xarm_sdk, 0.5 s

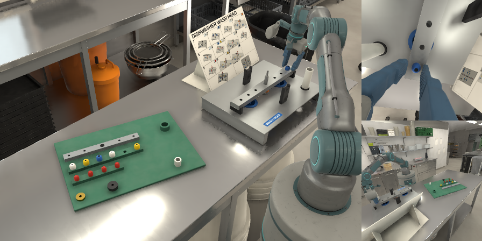R 692 -358 137, 10 4 -99, 94 33 10, 33. Base. Camera -457 710 1041, 70 -32 -64, -42 -91 1
arm.set_servo_cartesian([692.1, -358.4, 136.5, 174.1, -0.2, 109.7])
arm.set_gripper_position(312)
base.move(0.0, 0.0, 0.0)

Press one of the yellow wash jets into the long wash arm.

arm.set_servo_cartesian([683.6, -295.0, 200.2, 174.2, -0.2, 109.7])
base.move(0.0, -0.1, 0.0)
